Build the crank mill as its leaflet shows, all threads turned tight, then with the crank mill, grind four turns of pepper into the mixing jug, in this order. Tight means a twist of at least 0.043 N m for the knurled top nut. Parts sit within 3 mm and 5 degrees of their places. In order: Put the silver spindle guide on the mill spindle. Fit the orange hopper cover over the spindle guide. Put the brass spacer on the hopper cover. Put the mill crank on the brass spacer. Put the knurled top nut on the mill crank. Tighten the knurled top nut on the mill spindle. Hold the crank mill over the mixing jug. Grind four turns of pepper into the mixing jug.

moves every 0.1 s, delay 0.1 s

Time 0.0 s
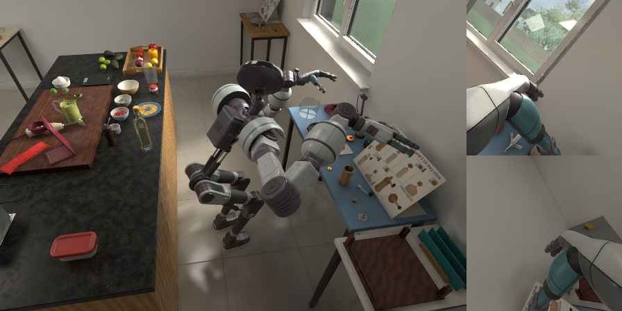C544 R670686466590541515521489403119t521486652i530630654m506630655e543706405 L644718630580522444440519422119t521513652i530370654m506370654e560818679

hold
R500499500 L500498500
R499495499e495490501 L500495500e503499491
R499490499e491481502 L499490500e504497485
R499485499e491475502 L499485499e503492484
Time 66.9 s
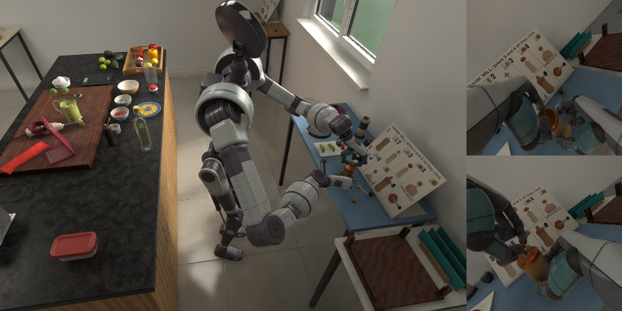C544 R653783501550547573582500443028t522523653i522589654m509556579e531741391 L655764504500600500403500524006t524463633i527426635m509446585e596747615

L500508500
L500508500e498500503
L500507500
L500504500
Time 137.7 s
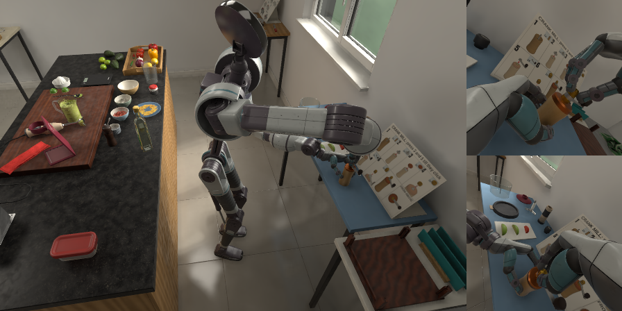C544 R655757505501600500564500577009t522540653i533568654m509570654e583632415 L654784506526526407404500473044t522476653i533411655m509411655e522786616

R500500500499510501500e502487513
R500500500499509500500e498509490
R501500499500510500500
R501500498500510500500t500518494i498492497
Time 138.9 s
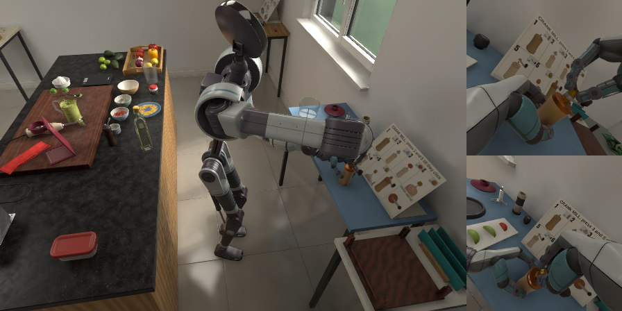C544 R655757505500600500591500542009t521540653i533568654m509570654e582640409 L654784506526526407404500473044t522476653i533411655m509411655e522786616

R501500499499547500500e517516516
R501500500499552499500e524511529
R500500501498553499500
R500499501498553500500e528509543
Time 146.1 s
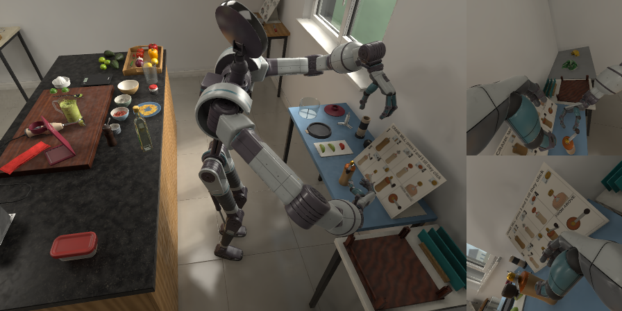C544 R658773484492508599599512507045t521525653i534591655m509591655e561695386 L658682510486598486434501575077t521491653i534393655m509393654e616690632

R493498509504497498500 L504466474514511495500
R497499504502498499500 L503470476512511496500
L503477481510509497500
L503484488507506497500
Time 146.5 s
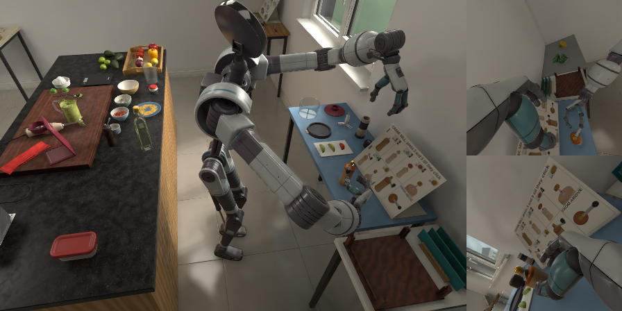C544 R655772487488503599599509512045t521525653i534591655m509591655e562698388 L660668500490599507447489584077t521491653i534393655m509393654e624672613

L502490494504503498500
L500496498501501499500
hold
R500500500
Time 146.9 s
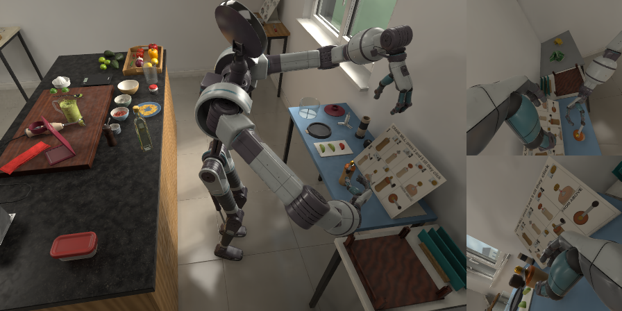C544 R656772487488503599599509512045t521525653i534591655m509591655e562699388 L660665498493599512450486585077t521491653i534393655m509393654e625666606

hold
hold
hold
R500501500
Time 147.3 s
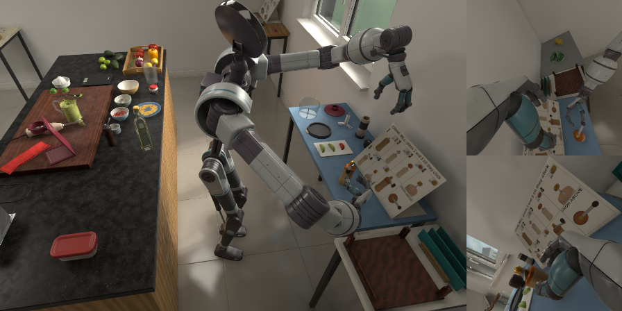C544 R656772487488503599599509512045t521525653i534591655m509591655e562699388 L660665497493599512450486585077t521491653i534393655m509393654e625666606

L501500500
hold
hold
hold
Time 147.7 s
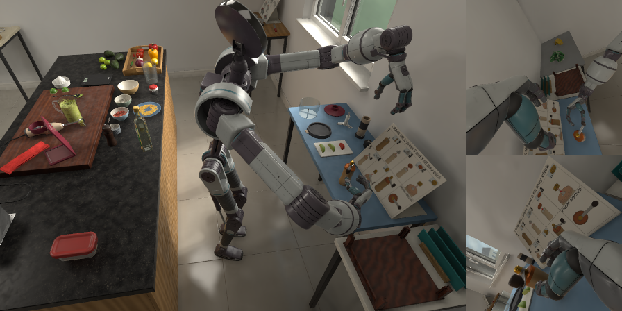C544 R656773487488503599599509512045t521525653i534591655m509591655e562699388 L661665498493599512450486585077t521491653i534393655m509393654e625666606

Ri500502500
Rt500492502i499510502m500505501
Rt500479502i498522502m499517502
Rt500468500i497532500m498526502
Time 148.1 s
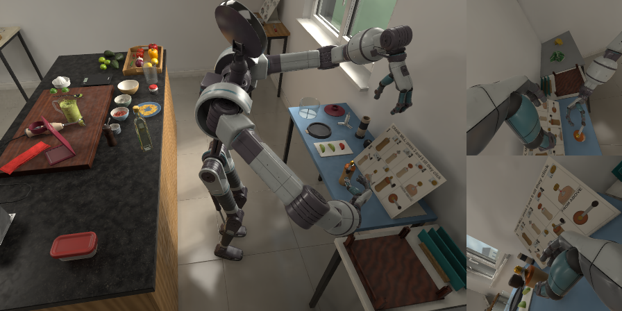C544 R656773487488503599599509512055t521520654i533597656m509594655e562699388 L661665497493599512450486585077t521491653i534393655m509393654e625666606

Rt501474498i497524498m497527500
Rt501481497i498516497m498523498
Ri499506498
hold
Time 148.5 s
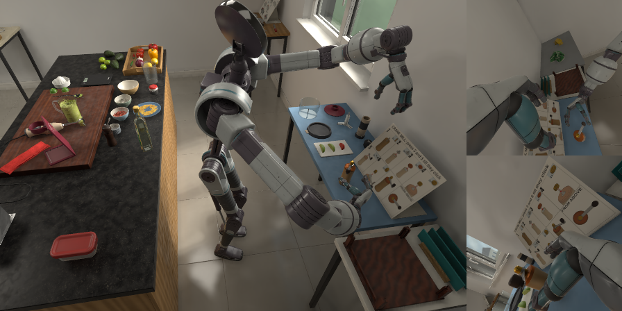C544 R656773487488503599599509512116t522489653i530626655m506626656e562699388 L661665497493599512450486585077t521491653i534393655m509393654e625666606

hold
hold
R500501505t500505501i500497501
R499501511t500508501i500494501m500496500
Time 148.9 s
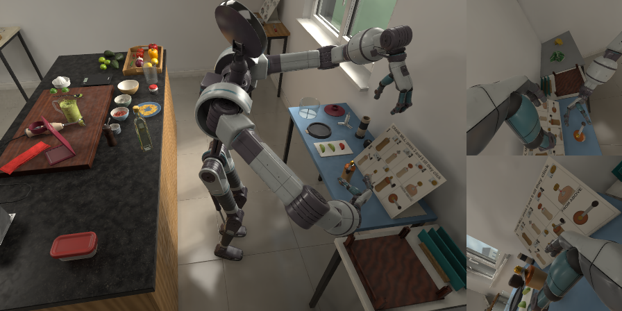C544 R656773487488503599599509512119t522487652i530629654m506630655e562699388 L661665497493599512450486585077t521491653i534393655m509393654e625666606

R498502520t499509501i500493501
R497502527t499507500i500495500m500496500
R496503531t500505500i500496500m500496500
R496502532t500505500i500496500m500496500
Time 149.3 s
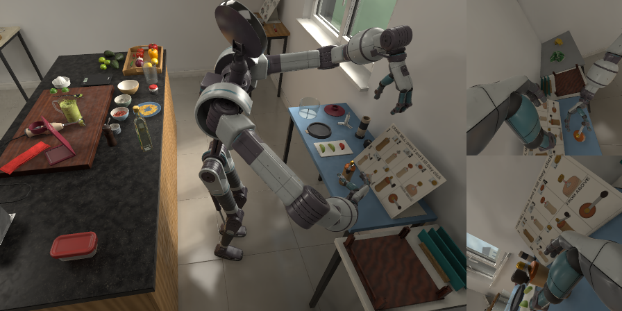C544 R655774496487503599599509512106t521497653i530621655m506626655e563701390 L661665497493599512450486585077t521491653i534393655m509393654e625666606

R497501532t500506500i500496500m500496500e506509508
R496502531t500506500i500496500m500495500e506509508
R497501530t500506500i500496500m500495500e505510508
R497501527t500506500i500496500m500495500e504510507
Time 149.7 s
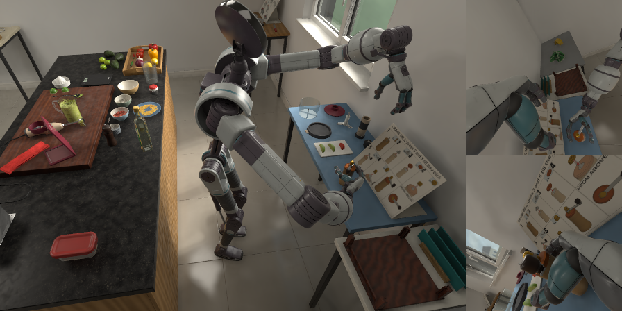C544 R653774509487503599599509512094t522504653i530616655m506620655e566705394 L661665497493599512450486585077t521491653i534393655m509393654e625666606

R498500521t500505500i500496500m500495500e503508506
R498501514t500505500i500496500m500495500e501506504
R499500506t500504500i500496500m500495500e500503502
Rt500504500i500496500m500495500e500501500
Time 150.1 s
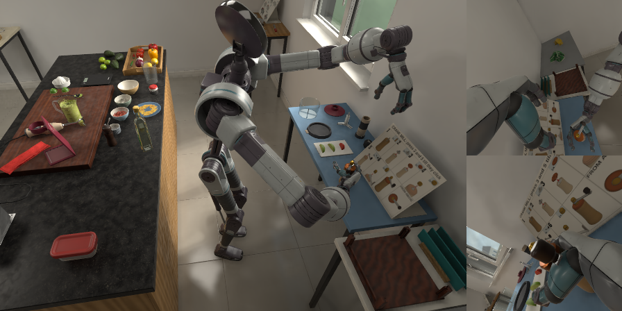C544 R652774517488503599599509512082t522510653i530611655m506614655e567709396 L661665498493599512450486585077t521491653i534393655m509393654e625666606

Rt500504500i500496500m500495500
Rt500504500i500496500m500495500
Rt500504500i500496500m500495500
Rt500503500i500496500m500495500 Lt503499501i500498500m500499500
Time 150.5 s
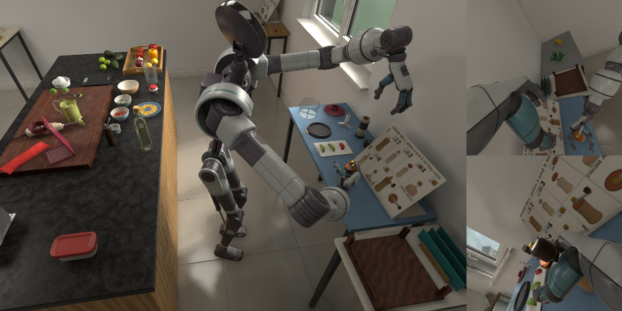C544 R652774517488503599599509512072t522515653i530606655m506608655e567709396 L661665497493599512450486585077t521491653i534393655m509393654e625667606

Rt500503500i500496500m500495500 Lt531482501i501481497m500490501
Rt500503500i500496500m500495500 Lt561452488i502462490m499468501
Rt500503500i500495500m500495500 Lt566424466i503444475m498441489
Rt500503500i500495500m500495500 Lt534411447i503451470m497437477
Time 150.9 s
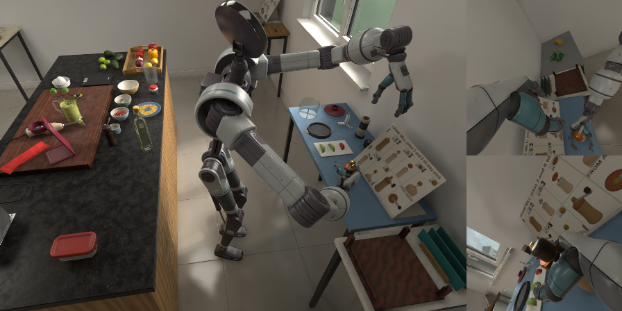C544 R652774517488503599599509512063t522518653i530601655m506601655e567709396 L661665497493599512450486585074t568463650i535365649m509371657e625667606

Rt500503500i500495500m499495500 Lt491422448i501472479m498453473
Rt500503500i500495500m499495500 Lt477453468i500488488
Rt500503500i500495500m500495500 Lt489486490i500496495m499493493
Rt500503500i500494500m500495500 Lt497504507i501505505m499520515
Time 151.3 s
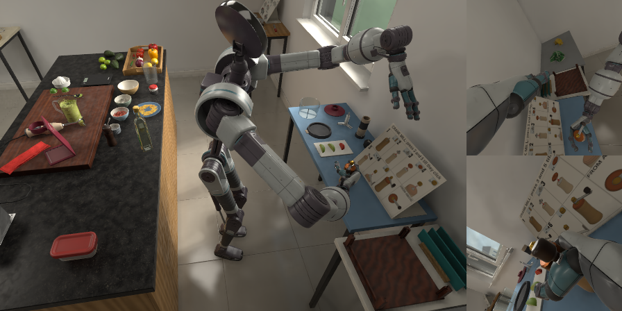C544 R652774517488503599599509512053t522521653i530595655m505595655e567709396 L661665497493599512450486585034t578374592i537326622m507313629e625667606

Rt500503500i500494500m500494500 Lt494514517i503517515m500586526
Rt500503500i500494500m500495500 Lt481520521i503533525m501629485
Rt500504500i500494500m500494500 Lt468520517m501607439
Rt500504500i500494500m500494500 Lt467510507m501551428
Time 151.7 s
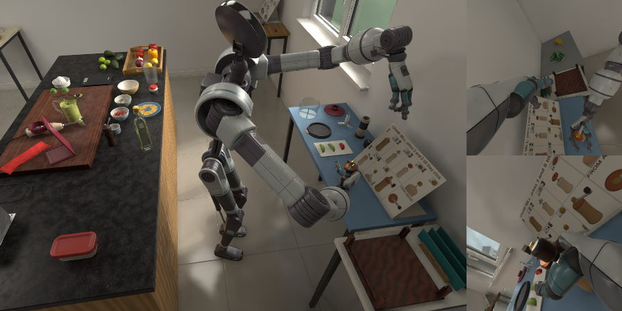C544 R652774517488503599599509512043t522525653i530587655m506589655e567709396 L661665497493599512450486585000t574396613i540349641m507426640e625667606

Rt500504500i500500499m500494500 Lt478504501
Rt500504500i500502500m500494500 Lt485504499i500504502
Rt500504500m500494500 Lt494508495i500506503m500500496
Rt500504500m500494500 Lt498511500i500505502
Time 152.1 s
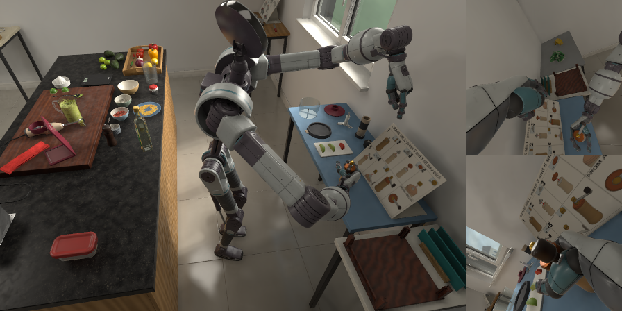C544 R652774517488503599599509512034t522529653i530586655m506581655e567709396 L661665497493599512450486585000t547395617i540360648m508451581e625667606

Rt500504500m500494500 Lt498505499
Rt500505500m500494500 Lt499503500
Rm500494500
Rt500504500m500494500
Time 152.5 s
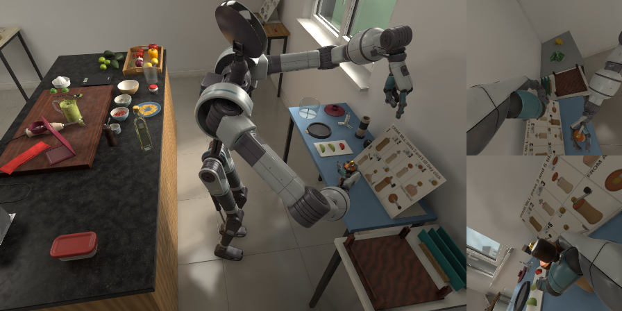C544 R652774517488503599599509512025t522535653i530587655m506573655e567709396 L661665497493599512450486585000t544403617i540364650m507450580e625667606

Rt499504500m500494500 Lt500501500
Rt499504500m500494500
Rt500504500
Rt500504500m500499499
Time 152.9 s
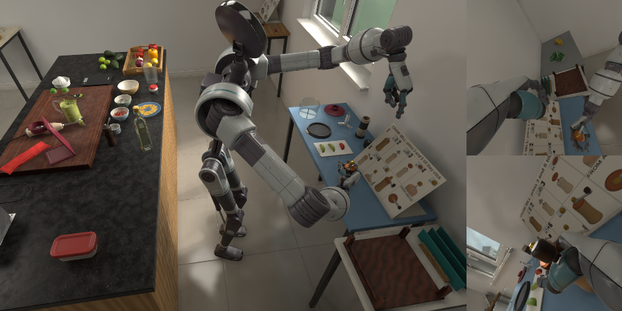C544 R652774517488503599599509512017t521539653i530587655m506566655e567709396 L661665497493599512450486585000t544404617i540364650m507450580e625667606

Rt500504500
R500500500t500504500
Rt500503499i500496499m500498500
Rt501513496i500489498m500494498
